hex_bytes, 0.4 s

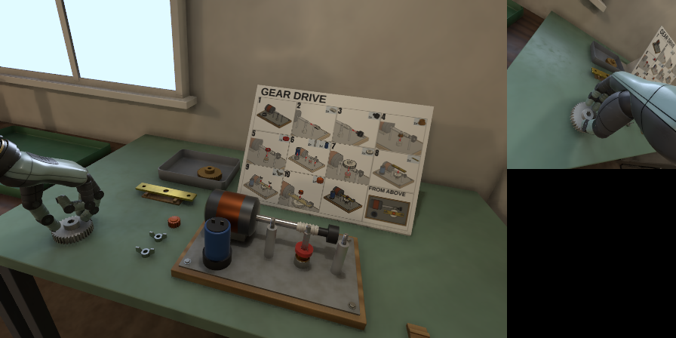R -346 370 438, 0 100 0, 63 0 78, 32, tips 19 31 149, 31 82 150, 8 82 150, -13 48 79. Camera 410, 3 47 88, 100 -7 0

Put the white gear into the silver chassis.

7FF80883B800800800D4E8028157FC7FB7B38028007B77FD800800800
